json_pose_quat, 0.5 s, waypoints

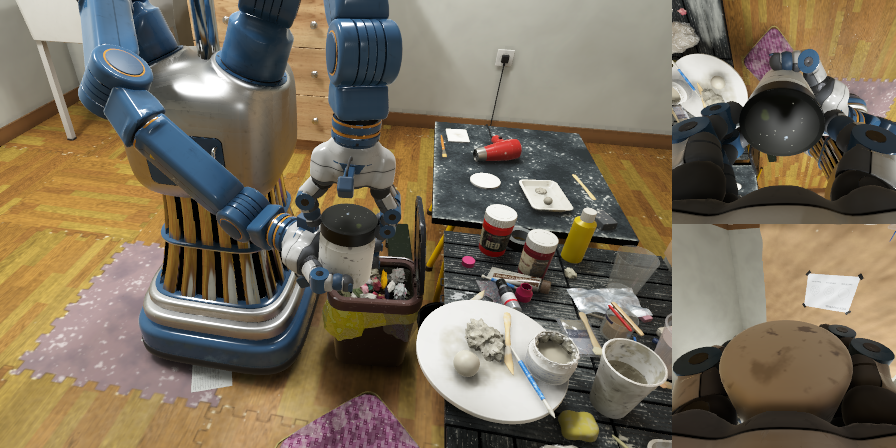R 488 421 339, 40 91 0, -91 40 0, 54, tips 0 -39 115, 15 36 117, -15 40 117. L 477 407 416, 4 -4 -100, 9 -100 4, 71, tips 0 47 116, 14 -46 117, -16 -46 117. Camera 984 480 777, -80 -14 -59, -18 98 1
{"right": {"position": [0.488, 0.421, 0.339], "rotation": [0.591, -0.386, 0.594, 0.386], "gripper": 0.054, "thumb": [0.000, -0.039, 0.115], "index": [0.015, 0.036, 0.117], "middle": [-0.015, 0.040, 0.117]}, "left": {"position": [0.477, 0.407, 0.416], "rotation": [0.020, 0.999, 0.046, 0.018], "gripper": 0.071, "thumb": [0.000, 0.047, 0.116], "index": [0.014, -0.046, 0.117], "middle": [-0.016, -0.046, 0.117]}}

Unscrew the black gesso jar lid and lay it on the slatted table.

{"right": {"position": [0.487, 0.420, 0.340], "rotation": [0.593, -0.385, 0.593, 0.384], "gripper": 0.040, "thumb": [0.000, -0.016, 0.106], "index": [0.014, 0.015, 0.110], "middle": [-0.015, 0.029, 0.115]}, "left": {"position": [0.478, 0.407, 0.418], "rotation": [0.027, 0.861, 0.509, 0.007], "gripper": 0.056, "thumb": [0.000, 0.023, 0.110], "index": [0.013, -0.025, 0.114], "middle": [-0.015, -0.025, 0.113]}}
